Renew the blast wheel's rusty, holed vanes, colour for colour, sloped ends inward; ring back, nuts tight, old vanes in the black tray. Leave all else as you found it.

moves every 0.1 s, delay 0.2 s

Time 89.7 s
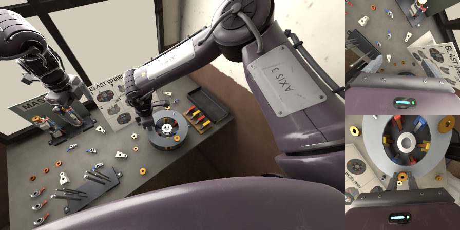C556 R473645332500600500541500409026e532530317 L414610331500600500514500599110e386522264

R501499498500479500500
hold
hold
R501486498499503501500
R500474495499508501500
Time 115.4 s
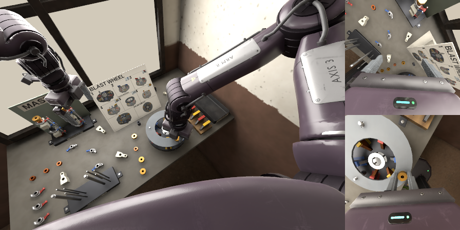C556 R505646317500600500590500457026e563529320 L414610331500600500514500599110e386523264

hold
R501500499500504500500
R501500499500524500500
R501500499500545500500
R501499499501555500500
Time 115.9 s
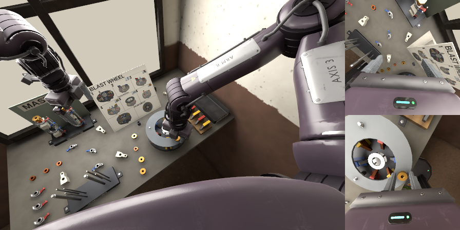C556 R505646317500600500587500450036e564531320 L414610331500600500514500599110e386523264

R501499499501557500500
R501500499500556500500
R501500499500556500500e505512501
R500500499500557500500
R500499499500557500500
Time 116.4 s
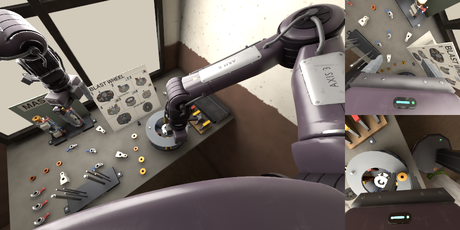C556 R505646318500600500501500400036e568538321 L414610331500600500514500599110e386523264

R501499499501557500500
R501500499501557500500e504512500
R501500499500556500500
R501499499500556500500
R500499499501557500500e503509501
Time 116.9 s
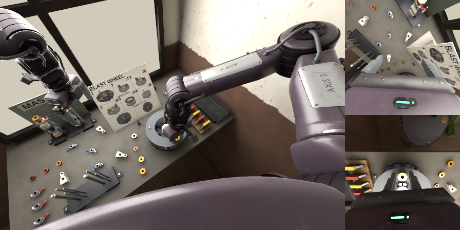C556 R505645317500600500412500453036e572544321 L414609331500600500514500599110e386522264

R501500499500557500500 Le501498503
R501500499500556500500e503509500
R501500499500556500500e499499500 Le502504503
R500498500501557500500
R501500499500557500500e500503501
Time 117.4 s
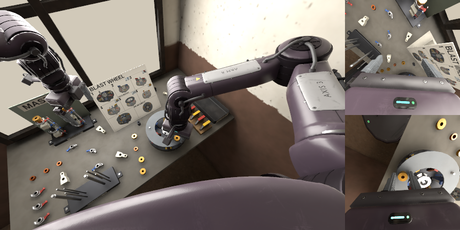C556 R505646317500600500417500555036e573549321 L414610331500600500514500599110e386523264

R501500499500557500500e498497500 Le502500503
R501500499500556500500
R500500498500556500500e500503501
R501499499500557500500e498497500 Le502499503
R501499500500557500500
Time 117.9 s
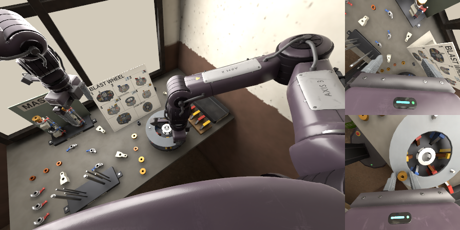C556 R505646318500600500499500600036e573549321 L414610331500600500514500599110e386523264

R501500499500553500500e501506500
R501499499500533500500
hold
hold
hold
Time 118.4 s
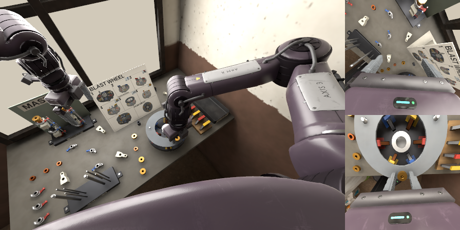C556 R505646318500600500581500559036e574551321 L414610331500600500514500599110e386522264

R500500499500500500464
hold
hold
hold
hold
hold
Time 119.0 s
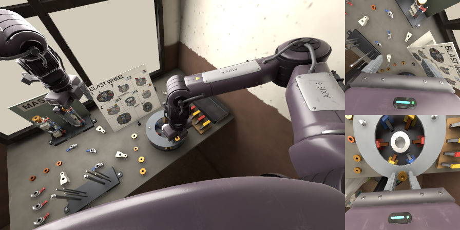C556 R505646318500600500581500559026e573551321 L414610331500600500514500599110e386522264

R501499499500487500500
R501499499500464500500
R501499498500449500500
R501499498500444501500e496490500
R501499498500443501500
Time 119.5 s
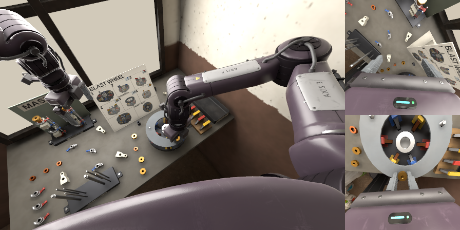C556 R505646318500600500555500584026e573549321 L414610331500600500514500599110e386522264

R501499499500443500500e496487501
R501499499500443500500
R501499499500444500500
R501499499500444500500e494489500
R501499499500443500500
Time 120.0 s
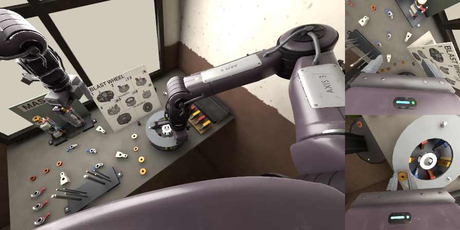C556 R505646317500600500461500592026e571544321 L414611331500600500514500599110e386523264

R501499499500443500500e491485499
R501499499500443500500
R501499499500443500500
R501499499500443500500
R501499499500443500500e491487499
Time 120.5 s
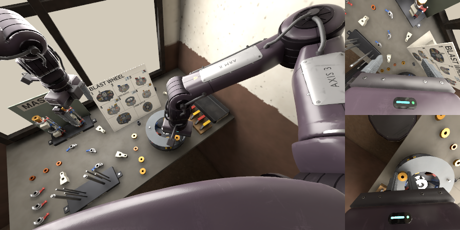C556 R505645318500600500400500498026e567535321 L414610331500600500514500599110e386522264

R501499499500444500500
R501499499500444500500
R501499499500443500500e496496499
R501499499500443500500
R501499499500443500500e499501500
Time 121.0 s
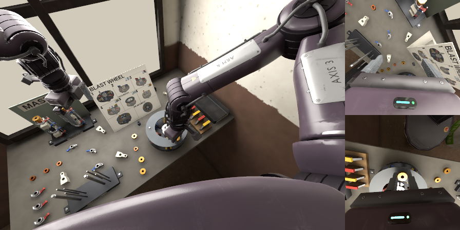C556 R505646318500600500455500411026e563529320 L414611331500600500514500599110e386523264

R501499499500443500500
R501499499500444500500e500502501
R501499499500444500500e500502501
R501499499500443500500e501503501
R501499499500456500500
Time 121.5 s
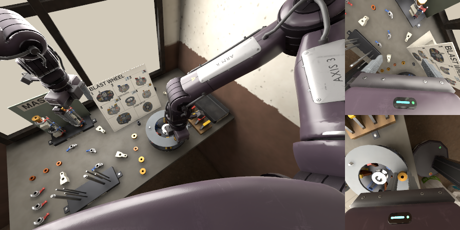C556 R505645318500600500557500418026e563529320 L414610331500600500514500599110e386522264

R501499498500479500500
hold
hold
R501499498500501500510
hold
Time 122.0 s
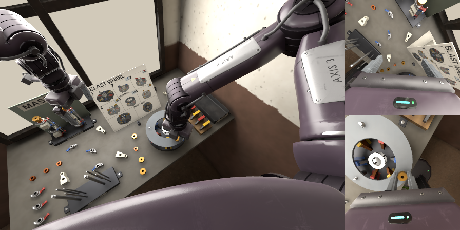C556 R505645317500600500590500457026e563529319 L414610331500600500514500599110e386522264

hold
hold
hold
hold
R501500500500504500500
R501500500500524500500
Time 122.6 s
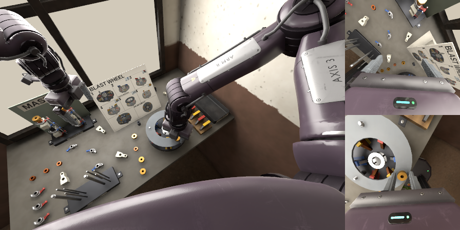C556 R505645317500600500590500457036e563529320 L414610331500600500514500599110e386522264

R501500500500545500500
R501499500500555500500
R501499499500557500500
R501500498501557500500
R501500499501556500500e505512501
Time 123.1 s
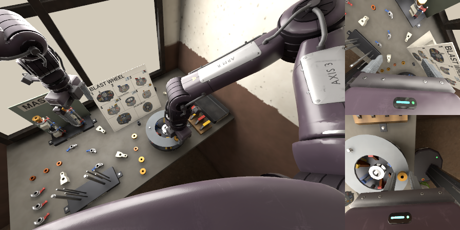C556 R505645318500600500542500409036e567535321 L414610331500600500514500599110e386522264

R500499499500556500500
R500499499500557500500
R501500499500557500500
R501500499501557500500e506511501
R501500499501557500500
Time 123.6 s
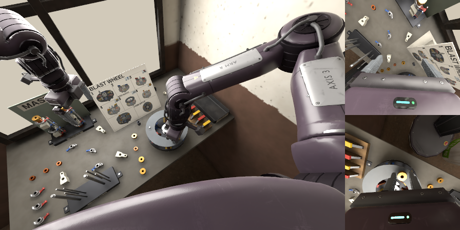C556 R505645317500600500440500420036e571542321 L414610331500600500514500599110e386522264

R501500499500556500500
R501500499500556500500e504510500 Le503501503
R501499500500557500500
R500499499500557500500
R501499499500556500500e499500500 Le502500503
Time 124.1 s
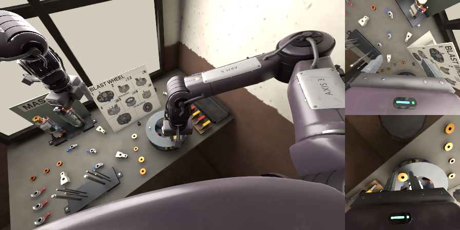C556 R505645317500600500401500516036e573548321 L414611331500600500514500599110e386522264

R501500499500556500500e498496501 Le502500503
R500499499500557500500
R500499499500557500500e498500500 Le502500503
R501500499500557500500
R501499499500557500500e500504501
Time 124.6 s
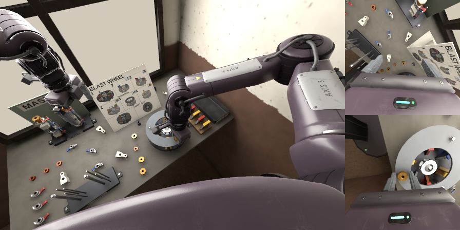C556 R505645317500600500468500595036e573549321 L414610331500600500514500599110e386522264

R501500499500556500500e497496501 Le500504503
R501499499500556500500
R501499499500553500500e501506500
R501500499500533500500
R501500499500511500500
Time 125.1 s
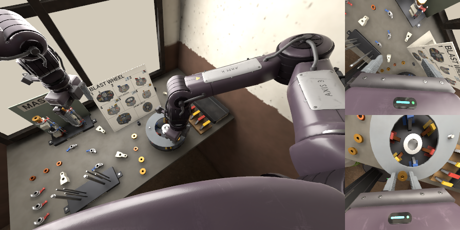C556 R505645317500600500568500574036e574550321 L414610331500600500514500599110e386523264

hold
hold
R500499499500500500464
hold
hold
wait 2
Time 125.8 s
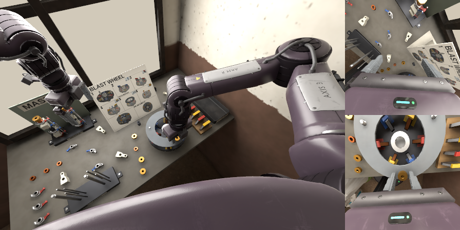C556 R505646317500600500581500559033e574551321 L414611331500600500514500599110e386523264

hold
R501500499500496500500
R501499499500476500500
R501499499500454500500e496491501
R501499499500445500500
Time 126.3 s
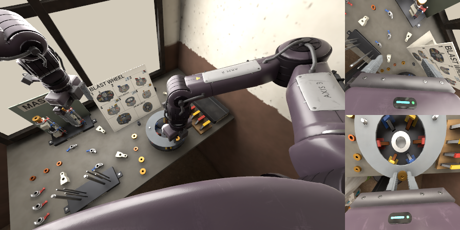C556 R505646317500600500576500565025e574550321 L414611331500600500514500599110e386523264

R501499499500444500500
R500499499500443500500e495488501
R500499499500443500500
R500499499500444500500e493487500
R501499498500444500500
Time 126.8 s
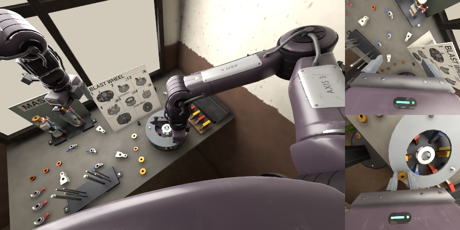C556 R505645318500600500482500598025e572545321 L414610331500600500514500599110e386523264

R501499498500443500500
R501499498500443500500e493487500
R501499498500443500500
R501499498500443500500
R501499498500443500500e491486498
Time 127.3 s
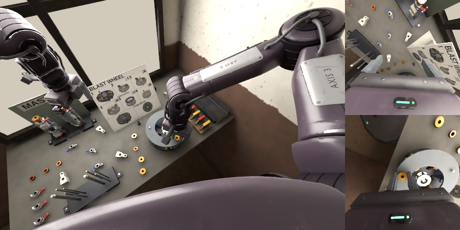C556 R505645317500600500402500520025e568537321 L414610331500600500514500599110e386523264

R501499498500443500500
R501499498500443500500
R501498498500444500500
R501498498500444500500e495494499
R501498498500443499500
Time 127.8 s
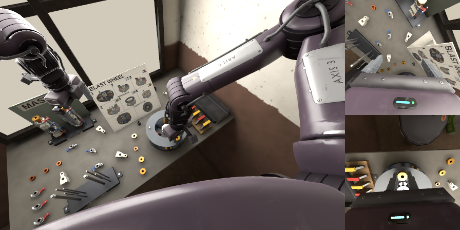C556 R505645317499600500436500423025e564529319 L414610331500600500514500599110e386523264

R501498498500443500500e501503501
R501498499500443500500
R501498499500443500500e501503501
R501498499500443500500
R502499499500444500500e499500500
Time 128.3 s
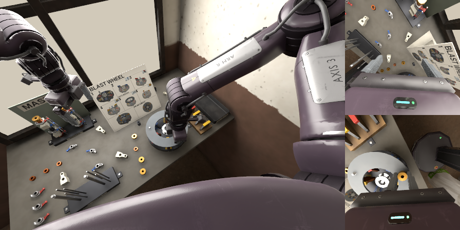C556 R505645317500600500529500404025e563529319 L414610331500600500514500599110e386523264

R501499499500448500500
R501500499500468500500e498500500
R501499499500489500500
R501499499500498500500
hold
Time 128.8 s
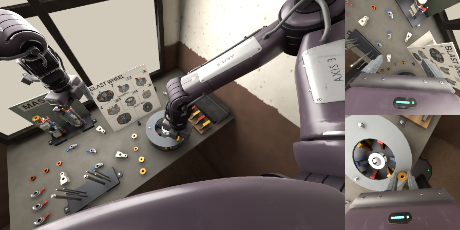C556 R505645317500600500590500456025e563528319 L414610331500600500514500599110e386523264

R501497499
R500486499500502500500
R498476497500507500500
R492480492500523500500
R486489488500539500500
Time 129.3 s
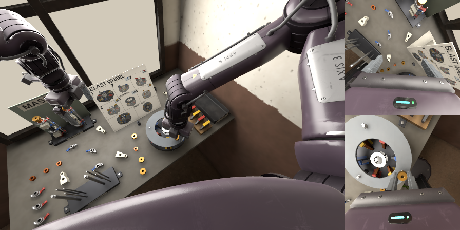C556 R504639317500600500588500453025e564525318 L414610331500600500514500599110e386523264

R482496486500546500500
R481499486500547500500
R482500485500547500500e485513505
R483500485501548500500e483511504
R483499485501548500500
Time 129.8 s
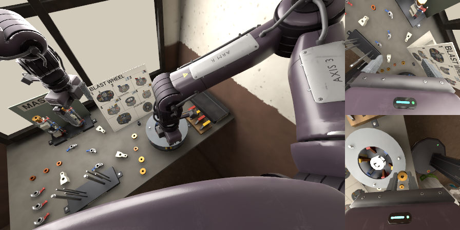C556 R495637310500600500524500403025e559530320 L414610331500600500514500599110e386523264

R483499485500547500500
R483500485500547501500
R482500486500548501500
R483499486500548500500e479506499
R484501485500547500500e477498497
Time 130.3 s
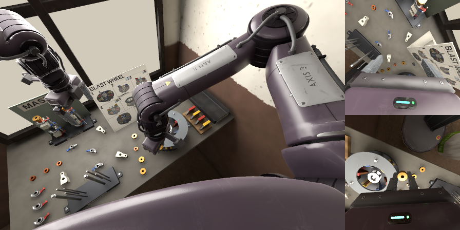C556 R485637302499600500438500421025e550539322 L414610331500600500514500599110e386523264

R485512486501542500500
R488525489500534500500
R494536494500519500500
R499543499500506501500
R501542499500501501500e496531499
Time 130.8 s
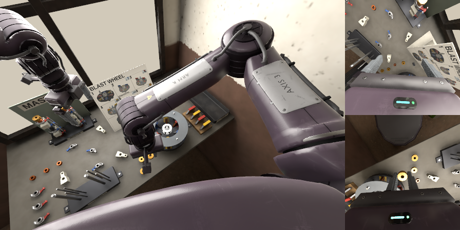C556 R477647297501600500403501477025e539546322 L414610332500600500514500599110e387523265

R502537499
R502527499
R501518499
R501514499
R501512499
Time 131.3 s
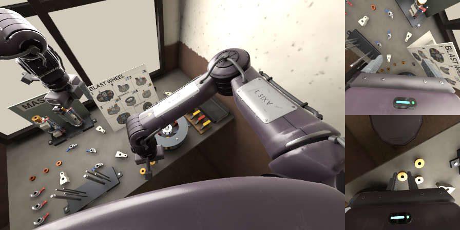C556 R477665296500600500402500478025e536558321 L414610331500600500514500599110e386523264

R501507500
hold
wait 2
R501500499500500500516 L501499499500500500465
hold
hold
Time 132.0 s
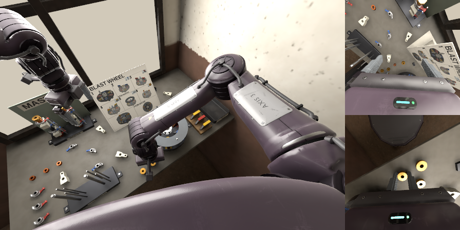C556 R477668297500600500402500478025e536560320 L414610332500600500514500599110e386523265

hold
hold
hold
hold
hold
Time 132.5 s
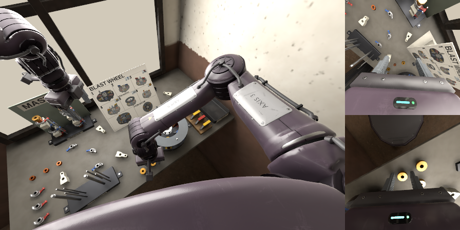C556 R477669296500600500402500478041e536561320 L414610331500600500514500599075e386523264

R501490500
R501475500
R501461499
R501450499
R506446501e512467503 Le501501503
R514448504e521464503
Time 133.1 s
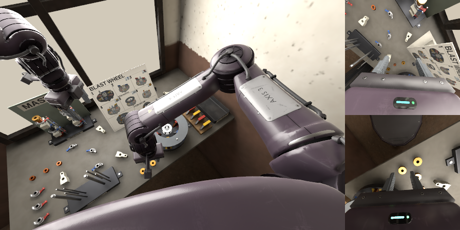C556 R477653297500600500402500478041e539552322 L414610331500600500514500599075e386523264

R528461508e530463501 L511499499500501500500
R544481514e543473500 L528500500500503500500
R554494518e553486498 L545500502500505501500
R557498519 L557500502500506501500
R557498519 L563500502500506500500e527495527
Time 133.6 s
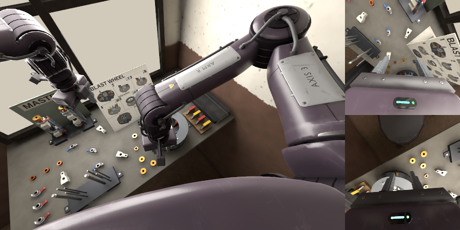C556 R492636302500600500402500478041e553537323 L422611332500600500517500599075e388523267

R555498518 L563501501500506499500e535488527
R554498517 L562500501500506500500e539489526
R554498517e558507473 L562500501500506500500e540496526
R555498518e555509469 L562501501500507500500e541501525
R555498519e549506465 L562501501500507500500e544502523
